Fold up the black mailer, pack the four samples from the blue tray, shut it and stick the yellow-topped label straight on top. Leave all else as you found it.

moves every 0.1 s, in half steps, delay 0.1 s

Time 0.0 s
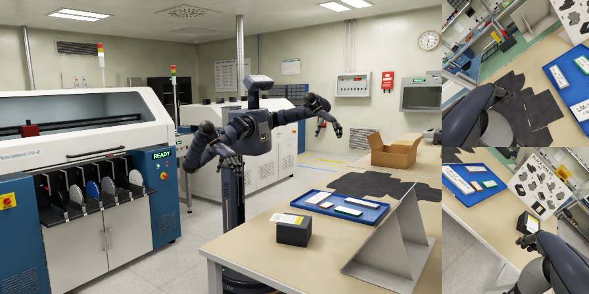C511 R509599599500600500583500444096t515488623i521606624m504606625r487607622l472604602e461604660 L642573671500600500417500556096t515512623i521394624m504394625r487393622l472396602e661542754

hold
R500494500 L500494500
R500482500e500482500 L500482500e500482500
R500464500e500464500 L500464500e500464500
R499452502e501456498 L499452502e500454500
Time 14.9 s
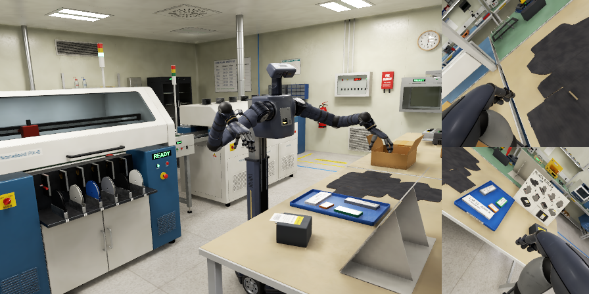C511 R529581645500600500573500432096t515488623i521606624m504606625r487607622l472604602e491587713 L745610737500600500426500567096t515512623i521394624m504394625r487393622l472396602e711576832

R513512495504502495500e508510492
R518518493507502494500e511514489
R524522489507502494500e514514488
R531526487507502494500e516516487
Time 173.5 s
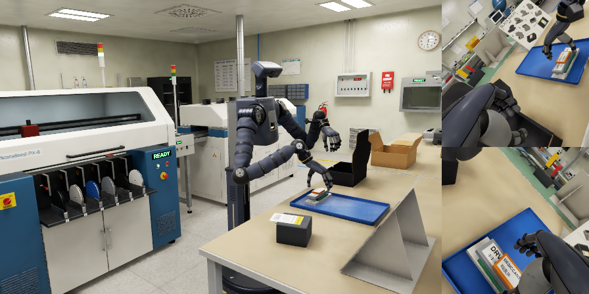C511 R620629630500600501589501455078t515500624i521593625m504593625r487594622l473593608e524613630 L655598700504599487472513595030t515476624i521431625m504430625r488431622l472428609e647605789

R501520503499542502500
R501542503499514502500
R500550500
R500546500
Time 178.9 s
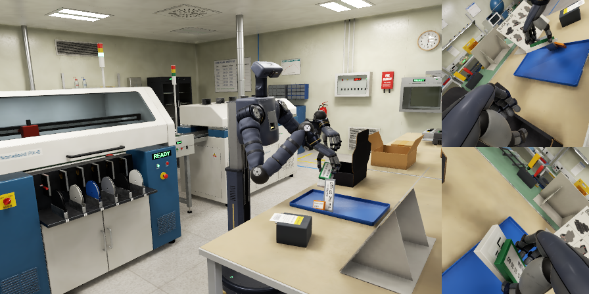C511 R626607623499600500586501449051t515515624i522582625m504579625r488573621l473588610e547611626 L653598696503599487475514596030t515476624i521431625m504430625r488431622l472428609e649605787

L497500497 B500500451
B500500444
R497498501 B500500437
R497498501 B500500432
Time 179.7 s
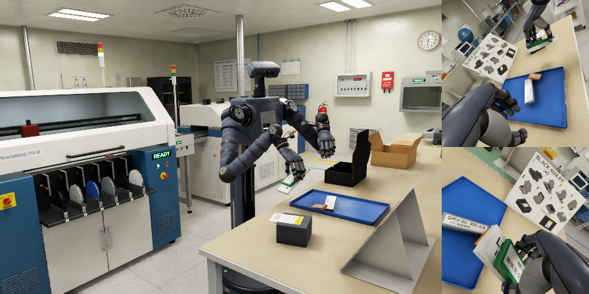C511 R579607603499600500561501421051t515515624i522582625m504579625r488573621l473588610e508611635 L632598659498599487513513598030t515476624i521431625m504430625r488431622l472428609e661605748

B500500422
B500500424
Ri498482497r500503500 B500500427
B500500432
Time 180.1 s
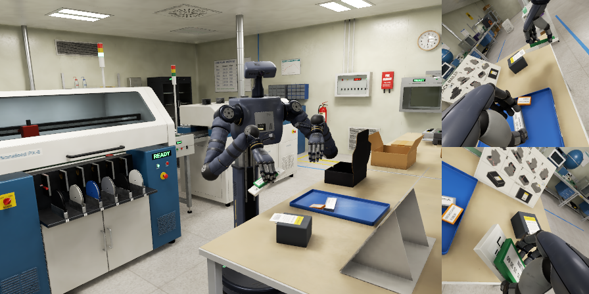C511 R548607600499600501540501408050t517515624i522583625m504579625r488573621l473588610e486611648 L612598642495599488536513592030t515476624i521431625m504430625r488431622l472428609e662605721

B500500438
Rt501524495i499482498r500497500 B500500445
B500500454
B500500463
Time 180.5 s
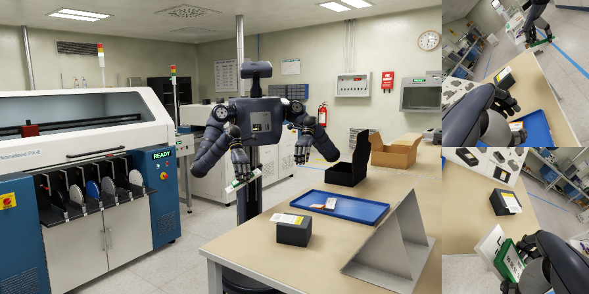C511 R523607602500600501523501403050t517515624i520583625m504579625r488574621l473588610e471611662 L594598633493599489552513584030t515476624i521431625m504430625r488431622l472428609e658605700

Rt500524495r500502500 B500500472
R503500499 B500500481
L502500501 B500500491
R504498500r500498500 L504500502
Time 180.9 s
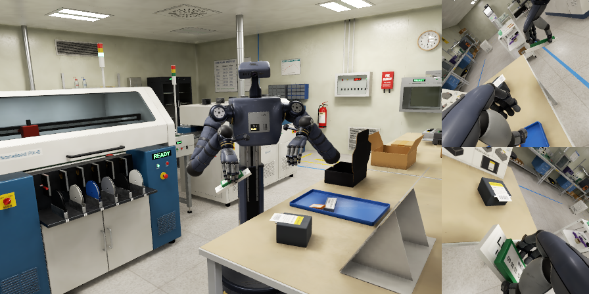C511 R513608605500600501515501401050t516515624i520583625m504579625r488575621l473588610e465611669 L587598630492599489559513580030t515476624i521431625m504430625r488431622l472428609e654605690

B500500500
B500500499
Rr500501500 B500500497
B500500495
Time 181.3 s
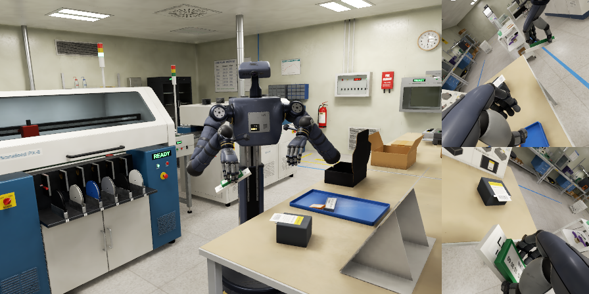C511 R514607605499600501515501401050t516515624i520583625m504579625r488574622l473588610e465611669 L587598630492599489559514580030t515476624i521431625m504430625r488431622l472428609e654605690

B500500494
Rr500499500 B500500494
B500500493
B500500491
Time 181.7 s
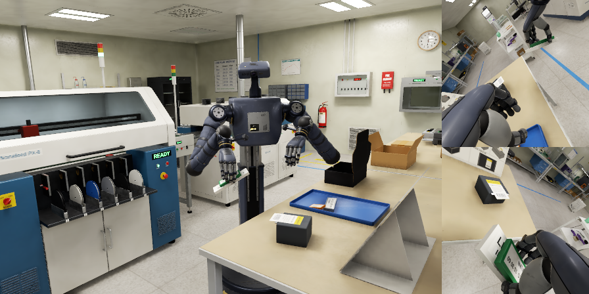C511 R511607605500600501513501401050t515516624i520583625m504579625r488574621l473588610e464611671 L585598629492599489560513579030t515476624i521431625m504430625r488431622l472428609e653605688

B500500490
B500500490
B500500490
B500500489
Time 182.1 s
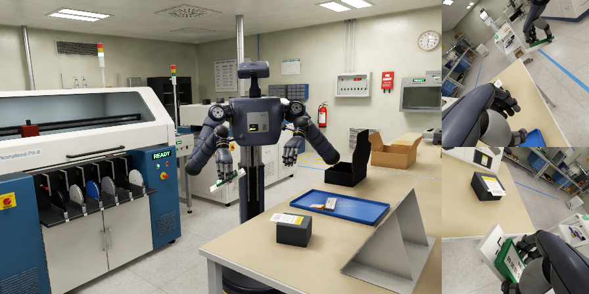C511 R507607607500600501510501401050t515516624i520583625m504579625r488574621l473588610e462611673 L582598628492599490563513577030t515476624i521431625m504430625r488431622l472428609e652605685

B500500487
B500500486
B500500486
B500500486
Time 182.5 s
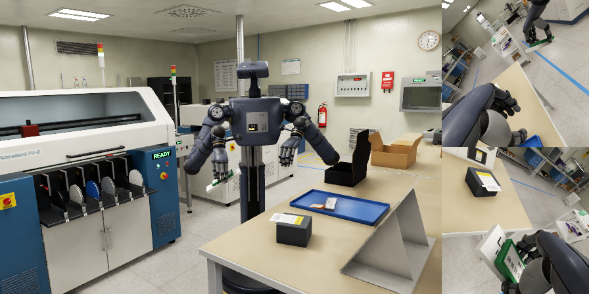C511 R503607609500600501506501400050t515515624i520583625m504579625r488574621l473588610e460611677 L578598627491599490566513574030t515476624i521431625m504430625r488431622l472428609e650605681

B500500485
B500500484
B500500484
B500500484
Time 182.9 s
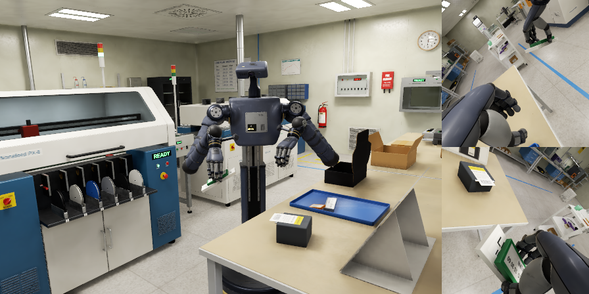C511 R497607611500600501502501400050t515515624i520583625m504579625r488574621l473588610e458611681 L573598626491599490569513571030t515476624i521431625m504430625r488431622l472428609e648605677

B500500483
B500500483
Rt500524495i500482497m500494498r500501500 B500500483
B500500483
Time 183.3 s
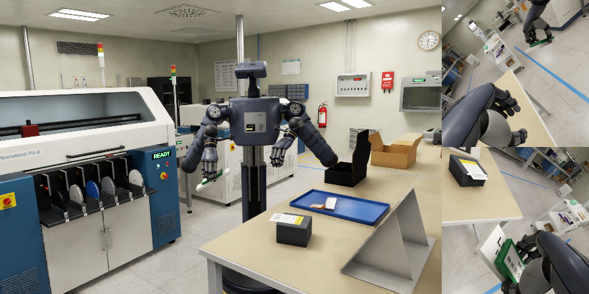C511 R491607614500600501496501400050t515516624i520583625m504579625r488574621l473588610e455611686 L567598625490599491573513567030t515476624i521431625m504430625r488431622l472428609e645605672

B500500482
Ri500482498r500498500 B500500482
B500500482
B500500482
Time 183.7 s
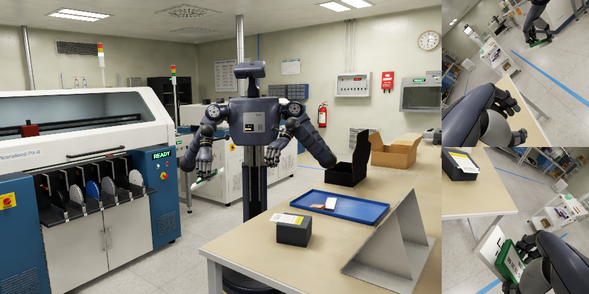C511 R484607617500600501491501400050t514516624i521583625m504579625r488574621l473588610e453611691 L561598624490599491576513563030t515476624i521431625m504430625r488431622l472428609e641605667

B500500482
B500500483
Rt503524496r500500499 B500500483
B500500483
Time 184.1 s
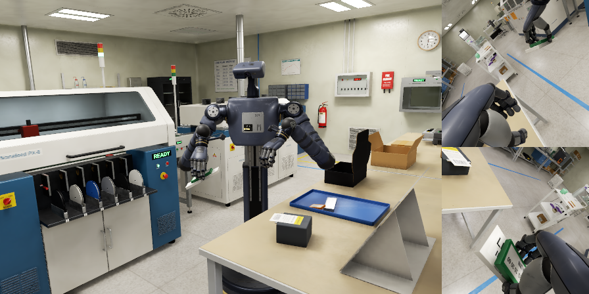C511 R478607621500600501486501401050t514516624i521583625m504579625r488574622l473588610e450611697 L555598624489599492579513559030t515476624i521431625m504430625r488431622l472428609e638605662

B500500483
Rt503524495r500498500 B500500484
B500500485
B500500485
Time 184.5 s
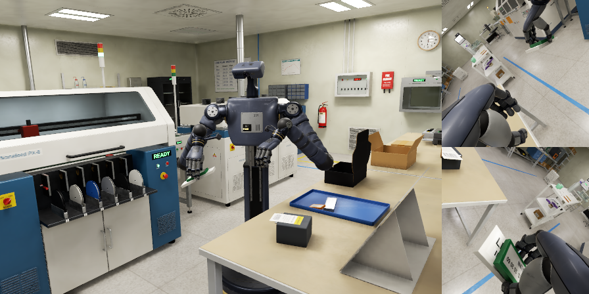C511 R472607625500600501481501402051t515515624i521582625m504579625r488574621l473588610e449611702 L550598624489599493582513555030t515476624i521431625m504430625r488431622l472428609e634605658

B500500485
Rr500500501 B500500486
B500500487
B500500487
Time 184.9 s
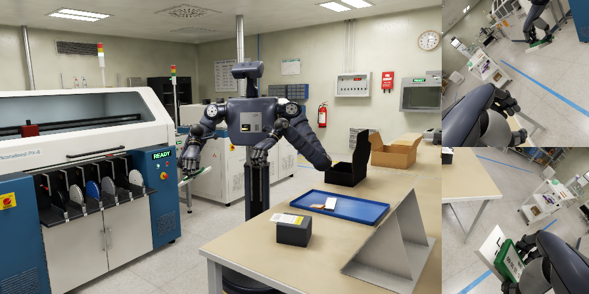C511 R468607629500600501476501403050t515515624i521583625m504579625r487573621l473588610e447611706 L545598624488599493585513551030t515476624i521431625m504430625r488431622l472428609e630605654

Rr500502500 B500500488
B500500489
B500500490
Rr500499500 B500500490
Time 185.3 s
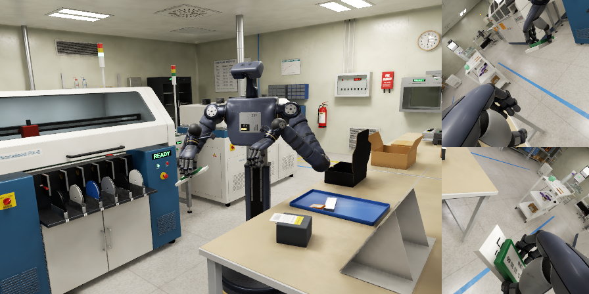C511 R464607632500600501473501404050t515516624i521583625m504579625r487575621l473588610e447611710 L541598624488599493587513548030t515476624i521431625m504430625r488431622l472428609e627605651

B500500491
B500500492
B500500494
B500500495
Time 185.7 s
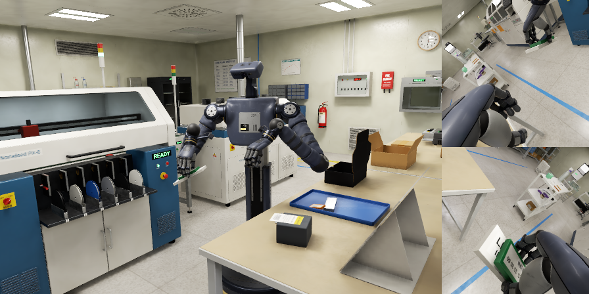C511 R461607634500600501470501405050t515515624i521583625m504579625r487574621l473588610e446611713 L538598624488599494588513546030t515476624i521431625m504430625r488431622l472428609e625605649

B500500495
B500500496
B500500497
hold
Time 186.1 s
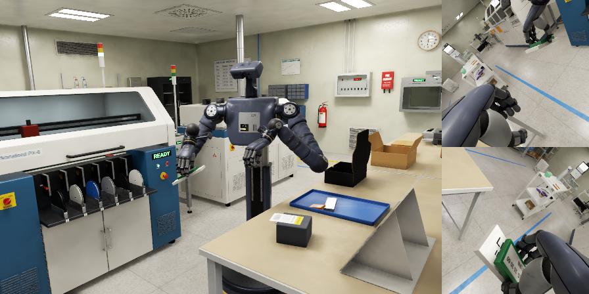C511 R460607635500600501469501405050t515515624i521583625m504579625r487574621l473588610e446611715 L537598624488599494588513545030t515476624i521431625m504430625r488431622l472428609e624605648

hold
B500500498
B500500496
hold
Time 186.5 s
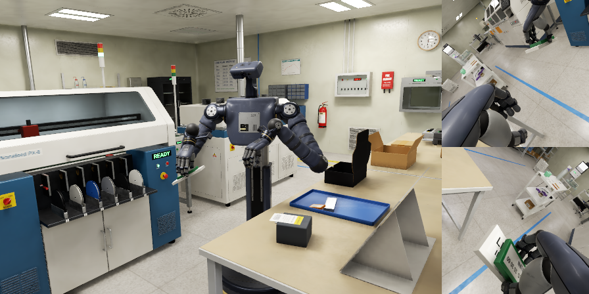C511 R460607636500600501468501405050t515515624i521583625m504579625r487574621l473588610e446611715 L536598624488599494589514544030t515476624i521431625m504430625r488431622l472428609e623605647

hold
B498500500
B497500500
B496500500
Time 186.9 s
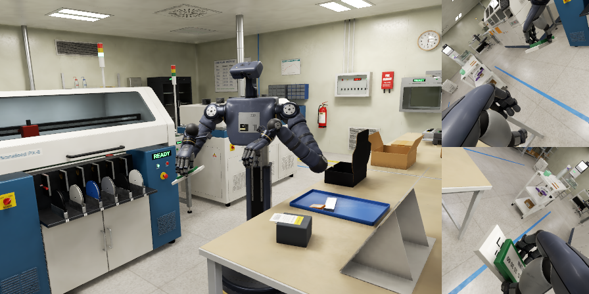C511 R459608636500600501468501405050t515515624i521583625m504579625r487574621l473588610e446611716 L536598625488599494589513544030t515476624i521431625m504430625r488431622l472428609e623605647

B494500500
B493500500
B492500500
B492500500
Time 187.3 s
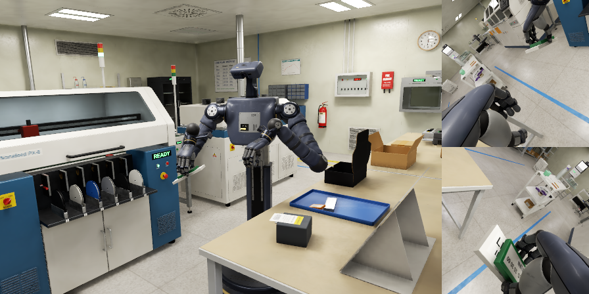C511 R460607639500600501468501405050t515515624i521583625m504579625r487574621l473588610e446611718 L537598627488599494589513544030t515476624i521431625m504430625r488431622l472428609e624605650

B491500500
B490500500
B490500500
B490500500
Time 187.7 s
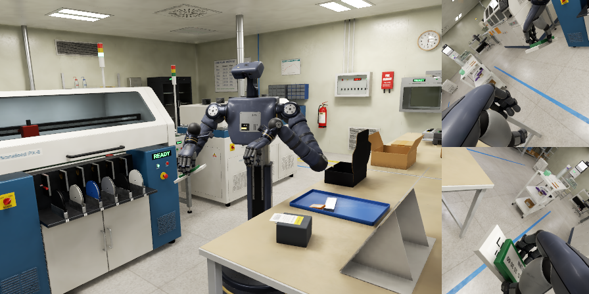C511 R461607643500600501468501405050t515515624i521583625m504579625r487574621l473588610e448611722 L538598631488599494589513544030t515476624i521431625m504430625r488431622l472428609e625605653

B490500500
B490500500
B490500500
B490500500
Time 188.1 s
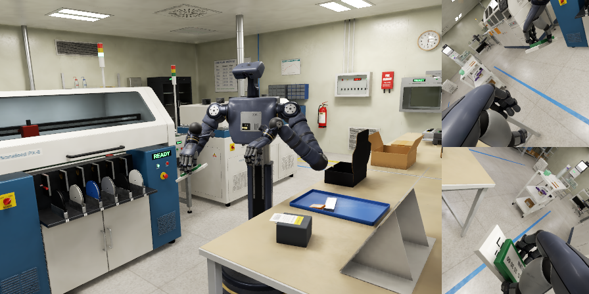C511 R463607647500600501468501405050t515515624i521583625m504579625r487574621l473588610e449611726 L539598636488599494589513544030t515476624i521431625m504430625r488431622l472428609e627605657

B491500500
B493500500
B494500500
B494500500
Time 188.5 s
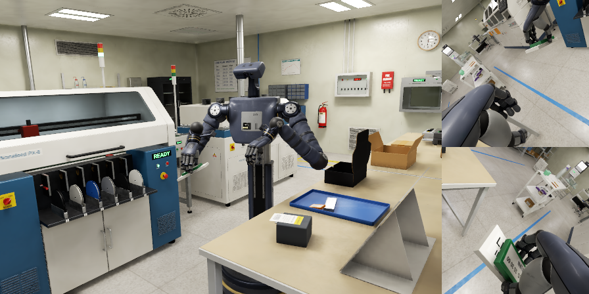C511 R464607651500600501468501405050t515515624i521583625m504579625r487574621l473588610e450611730 L541598639488599494589514544030t515476624i521431625m504430625r488431622l472428609e628605661

B495500500
B497500500
hold
B499500500
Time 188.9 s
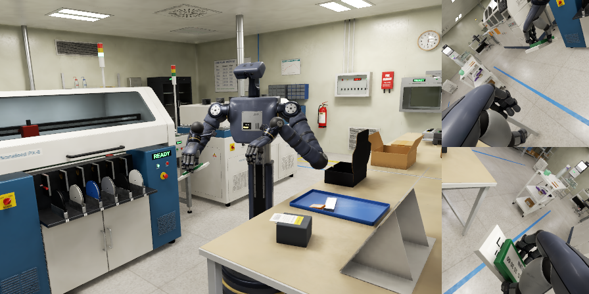C511 R465607652500600501468501405050t515515624i521583625m504579625r487574621l473588610e451611732 L541598641488599494589514544030t515476624i521431625m504430625r488431622l472428609e628605663

hold
B498500500
B496500500
B494500500
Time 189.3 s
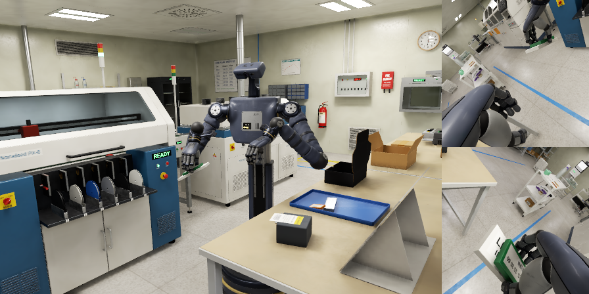C511 R465608653500600501468501405050t515515624i521583625m504579625r487574621l473588610e451611733 L541598641488599494589513544030t515476624i521431625m504430625r488431622l472428609e629605664

B494500500
B493500500
B492500500
B491500500
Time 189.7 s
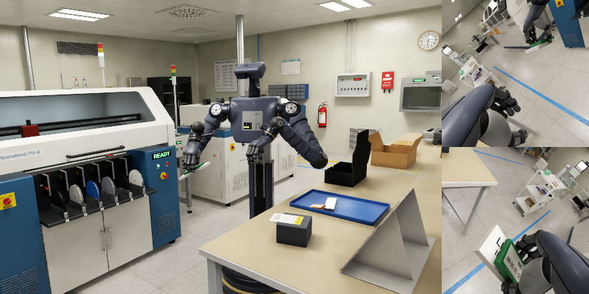C511 R466607656500600501468501405050t515515624i521583625m504579625r487574621l473588610e452611735 L542598644488599494589513544030t515476624i521431625m504430625r488431622l472428609e630605666

B490500500
B489500500
B490500500
B490500500
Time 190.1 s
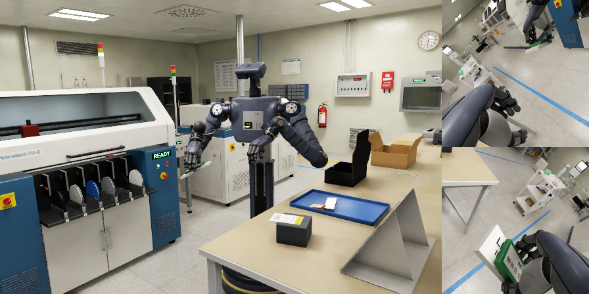C511 R467607660500600501468501405050t515515624i521583625m504579625r487574621l473588610e454611739 L544598649488599494589513544030t515476624i521431625m504430625r488431622l472428609e631605670

B490500500
B490500500
B491500500
B492500500
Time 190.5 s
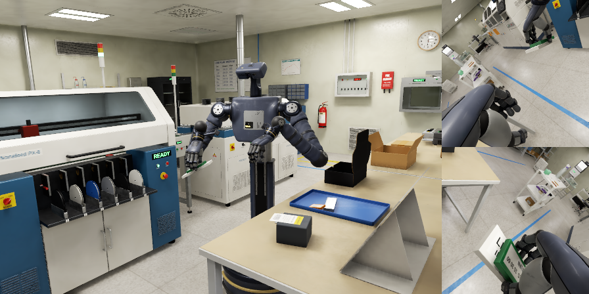C511 R469607664500600501468501405050t515515624i521583625m504579625r487574621l473588610e455611743 L545598653488599494589513544030t515476624i521431625m504430625r488431622l472428609e632605674

B493500500
B494500500
B496500500
B497500500
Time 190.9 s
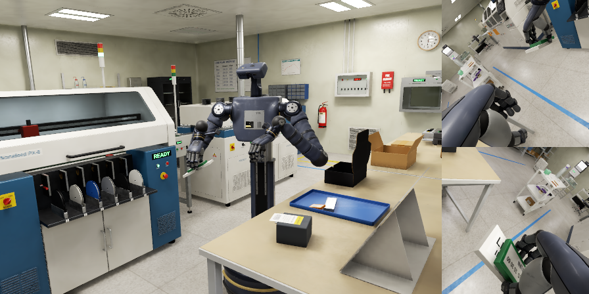C511 R470607667500600501468501405050t515515624i521583625m504579625r487574621l473588610e456611746 L546598655488599494589514544030t515476624i521431625m504430625r488431622l472428609e633605678

hold
hold
B499500500
B497500500
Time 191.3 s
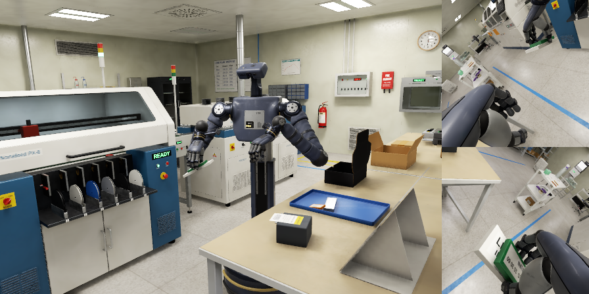C511 R470607667500600501468501405050t515515624i521583625m504579625r487574621l473588610e456611747 L546598656488599494589513544030t515476624i521431625m504430625r488431622l472428609e634605678

B496500500
B495500500
B493500500
B492500500
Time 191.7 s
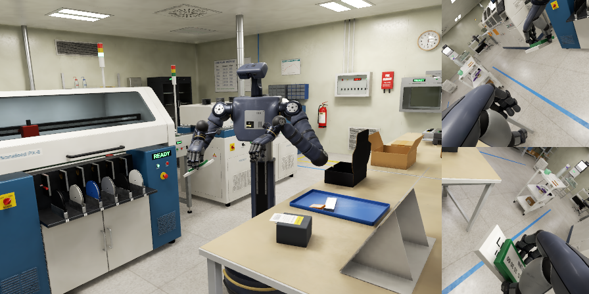C511 R471607669500600501468501405050t515515624i521583625m504579625r487574621l473588610e457611749 L547598658488599494589513544030t515476624i521431625m504430625r488431622l472428609e634605680

B492500500
B491500500
B490500500
B490500500
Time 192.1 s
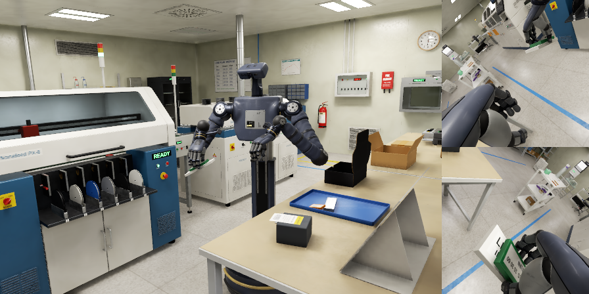C511 R472607673500600501468501405050t515515624i521583625m504579625r487574621l473588610e458611752 L548598661488599494589513544030t515476624i521431625m504430625r488431622l472428609e635605683

B490500500
B490500500
B490500500
B491500500
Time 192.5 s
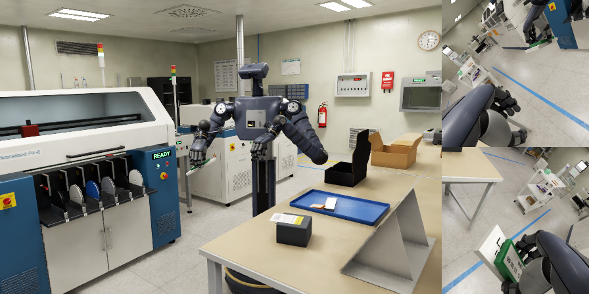C511 R473607677500600501468501405050t515515624i521583625m504579625r487574621l473588610e459611756 L550598666488599494589513544030t515476624i521431625m504430625r488431622l472428609e637605688

B491500500
B492500500
B493500500
B495500500
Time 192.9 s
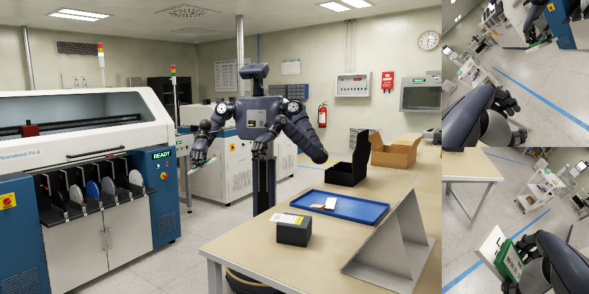C511 R474607681500600501468501405050t515515624i521583625m504579625r487574621l473588610e461611760 L551598669488599494589514544030t515476624i521431625m504430625r488431622l472428609e638605691

B496500500
hold
hold
B499500500
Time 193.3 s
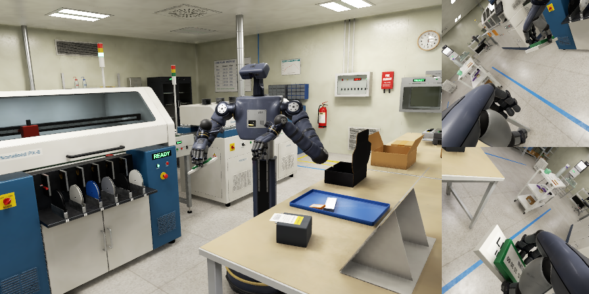C511 R475607682500600501468501405050t515515624i521583625m504579625r487574621l473588610e461611762 L551598671488599494589514544030t515476624i521431625m504430625r488431622l472428609e639605693

B498500500
B497500500
B495500500
B494500500
